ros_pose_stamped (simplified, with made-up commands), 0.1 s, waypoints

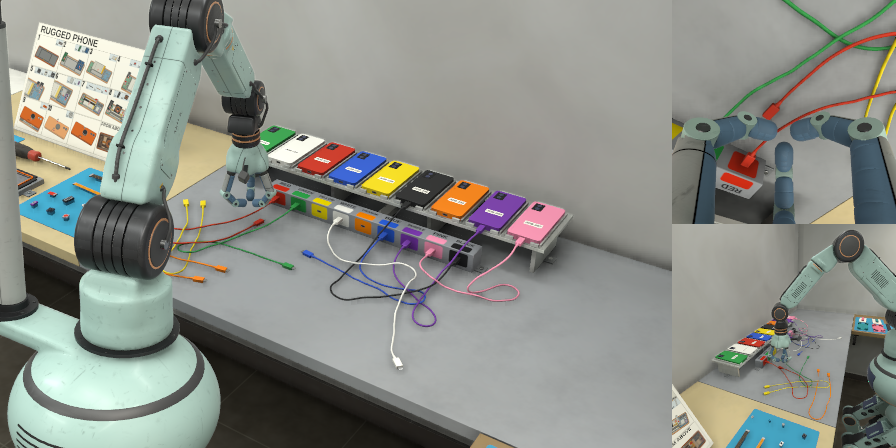R 473 122 53, 0 0 -100, 1 100 0, 15, tips 0 -16 133, 13 8 132, -13 8 132. Base. Camera -874 -842 1019, 74 41 -53, 48 -87 0
pose: {position: {x: 0.4729, y: 0.1221, z: 0.0528}, orientation: {x: -0.005, y: -1.000, z: -0.001, w: 0.002}}
gripper: {position: 0.0151}
thumb: {thumb_x: 0.0000, thumb_y: -0.0158, thumb_z: 0.1325}
index: {index_x: 0.0135, index_y: 0.0075, index_z: 0.1321}
middle: {middle_x: -0.0134, middle_y: 0.0078, middle_z: 0.1321}
base: {forward: 0.0000, left: 0.0000, turn_left: 0.000}

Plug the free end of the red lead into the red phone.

pose: {position: {x: 0.4707, y: 0.1159, z: 0.0529}, orientation: {x: -0.236, y: -0.972, z: -0.002, w: 0.004}}
gripper: {position: 0.0153}
thumb: {thumb_x: 0.0000, thumb_y: -0.0158, thumb_z: 0.1326}
index: {index_x: 0.0132, index_y: 0.0076, index_z: 0.1321}
middle: {middle_x: -0.0130, middle_y: 0.0075, middle_z: 0.1320}
base: {forward: 0.0001, left: 0.0005, turn_left: 0.000}
